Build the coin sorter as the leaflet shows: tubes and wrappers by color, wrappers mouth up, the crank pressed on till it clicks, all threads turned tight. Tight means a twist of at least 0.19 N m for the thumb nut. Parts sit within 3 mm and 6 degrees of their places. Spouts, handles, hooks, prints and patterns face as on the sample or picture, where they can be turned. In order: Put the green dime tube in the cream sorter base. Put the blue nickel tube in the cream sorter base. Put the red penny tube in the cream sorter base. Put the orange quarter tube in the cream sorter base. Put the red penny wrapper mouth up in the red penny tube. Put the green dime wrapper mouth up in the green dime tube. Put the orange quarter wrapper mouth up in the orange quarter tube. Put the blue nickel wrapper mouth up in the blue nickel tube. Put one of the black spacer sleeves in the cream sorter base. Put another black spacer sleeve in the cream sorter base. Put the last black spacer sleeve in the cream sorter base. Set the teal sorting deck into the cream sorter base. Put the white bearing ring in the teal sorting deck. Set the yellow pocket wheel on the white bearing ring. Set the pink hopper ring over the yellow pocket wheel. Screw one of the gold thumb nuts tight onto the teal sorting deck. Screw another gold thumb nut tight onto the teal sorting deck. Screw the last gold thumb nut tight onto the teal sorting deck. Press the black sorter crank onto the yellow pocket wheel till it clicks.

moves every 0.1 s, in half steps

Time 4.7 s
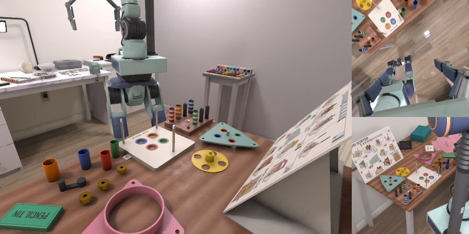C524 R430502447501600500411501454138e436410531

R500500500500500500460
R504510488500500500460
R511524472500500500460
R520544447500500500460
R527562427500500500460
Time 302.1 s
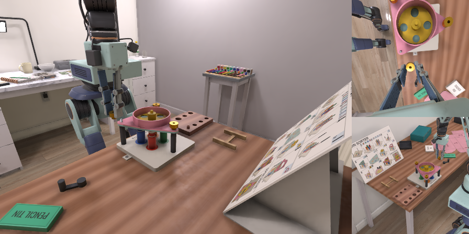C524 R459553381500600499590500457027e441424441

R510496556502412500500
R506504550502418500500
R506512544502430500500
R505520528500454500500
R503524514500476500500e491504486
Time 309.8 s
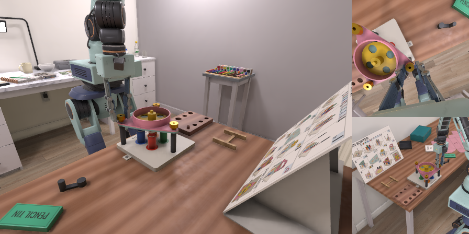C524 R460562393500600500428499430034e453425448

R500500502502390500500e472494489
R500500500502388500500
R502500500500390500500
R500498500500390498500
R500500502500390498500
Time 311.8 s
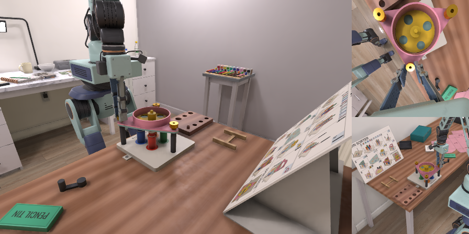C524 R460562393500600500550500413027e443423443

R500500500500608500500
R500500500500608500500
R500500500500610500500
R500500498500610500500
R498500498500610502500
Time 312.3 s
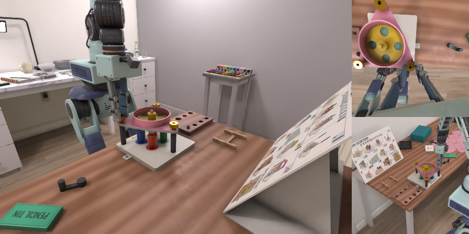C524 R460562393500600500452500412027e451424447

R498500498500610502500
R498500498500608500500
R498500498498608500500e537512516
R498500498498610502500
R496500498498610502500
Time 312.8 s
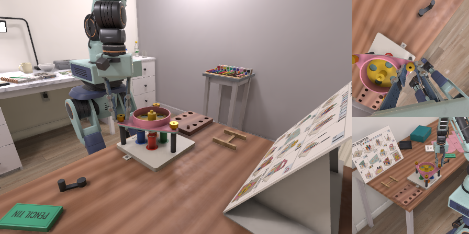C524 R460562393500600500401500485027e460427451

R496500498498610500500
R496500498498610502500
R496500498500610502500
R494500498498610502500e545526518
R494500498498610502500
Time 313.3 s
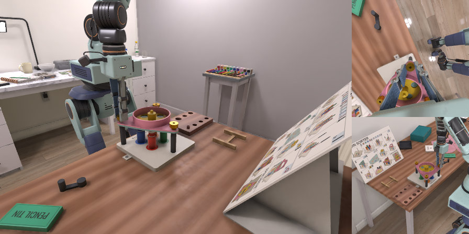C524 R461562393501600501444500583027e470431455

R494500498498610502500
R494500498498610502500
R494500498498610502500
R494500498498608502500e545536516
R494500498498594502500
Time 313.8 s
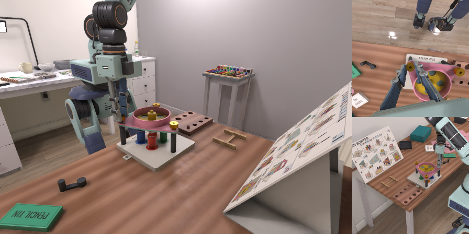C524 R461562393501600500541499591027e481439459

R494500498500576502500
R494500498500544502500
hold
hold
R500500500500500500500
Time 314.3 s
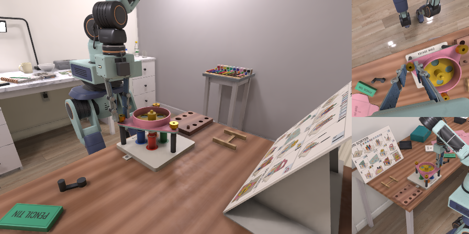C524 R461562393501600501571499571027e485442460

hold
hold
hold
R496500498500464502510
R494500498500428502508
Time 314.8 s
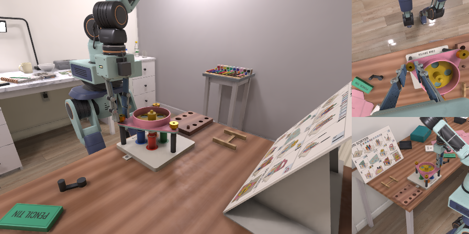C524 R461562393500600500557500582031e484442460

R494500500500406502500
R498500502500394500500
R500500502500388500500e463472486
R500500500502390500500
R502500500502390500500
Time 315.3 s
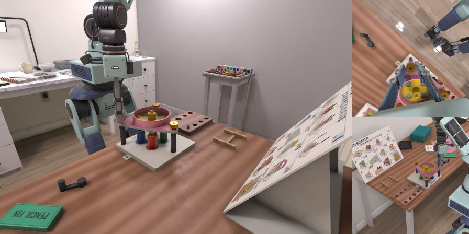C524 R460562393500600500473500596035e474434456

R500500500500390500500
R500500500500388500500
R500500500502390500500
R502500500502388500500
R502500500500388500500e466486489
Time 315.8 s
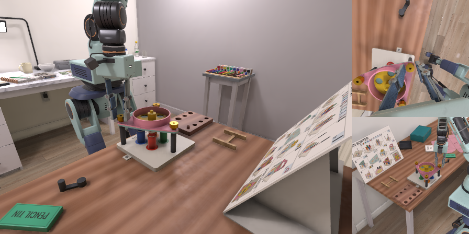C524 R460562393500600500401500515035e463428451

R500500502500390500500
R500500502502390500500
R500500500502390500500
R502500498500390500500
R500500500500390500500
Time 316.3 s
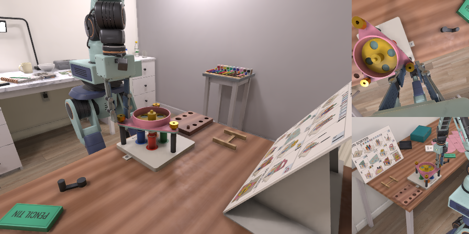C524 R460563393500600500436500423035e454425447

R500498502502388500500e470494489
R500500500502388500500
R502500500500390498500
R502500500500390498500
R500500502500390500500
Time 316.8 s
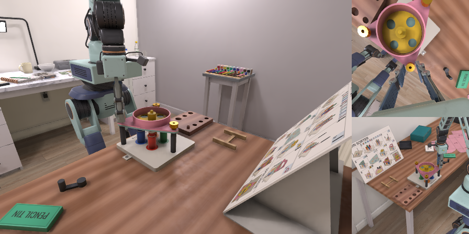C524 R460562393500600500534500406035e445423444

R500500500500390500500e476498491
R500500500500390500500
R500500500500390500500
R500500500500392500500
R502500500500406498500
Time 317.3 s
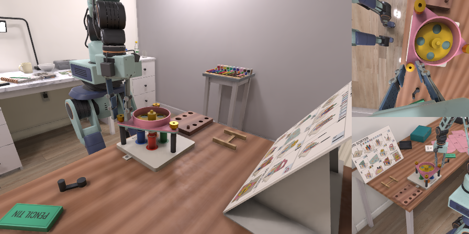C524 R460562393500600500596500470035e438423441

R502500500500426498487
hold
R500500500500502500500
R500500500500540500500
R502500500500570500500
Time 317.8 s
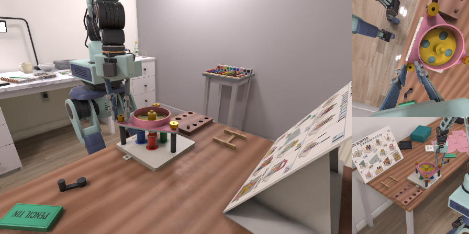C524 R460562393500600500600500491027e436423440

R502500500500592500500
R502500500500604500493e533500513
R500500500500610500504
R500500500500612500500
R500500500500612500500
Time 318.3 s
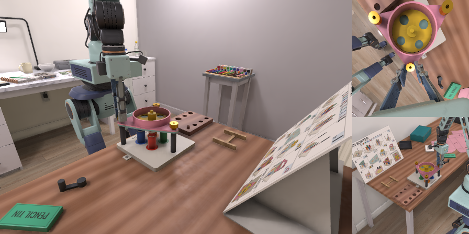C524 R460562393501600500541499409027e443423443

R500500500500610502500
R500500500500610502500
R500500500500610500500
R498500498500610500500
R498500498500610500500
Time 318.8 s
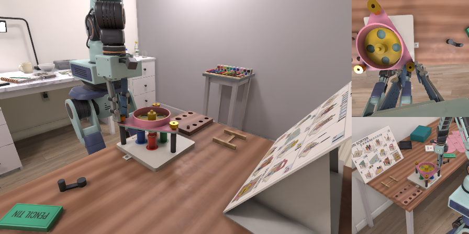C524 R460562393500600500444500417027e451424446

R498500498500612500500e539510514
R498500498500610500500
R498500498500608500500
R498500498500610500500
R496500498500610500500
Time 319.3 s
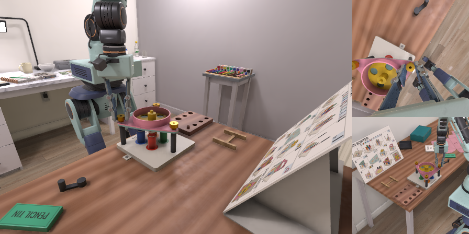C524 R460563393500600500400500495027e461427450

R496500498498610500500
R496500498498610502500
R496500498498610502500e545522518
R494500498498610502500
R494500498498610502500
